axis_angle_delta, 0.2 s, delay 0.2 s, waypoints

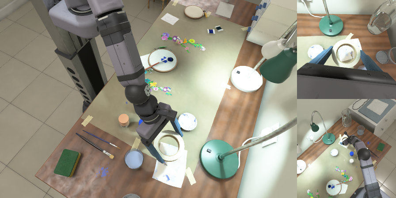R 618 -304 113, 54 -10 -84, -19 -98 0, 111. Camera 605 -494 773, -20 43 -88, 88 47 3

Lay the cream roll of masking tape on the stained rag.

position: 3.6 -3.0 -3.7; rotation: -0.46 -0.67 0.58 0.5; gripper: 10.1
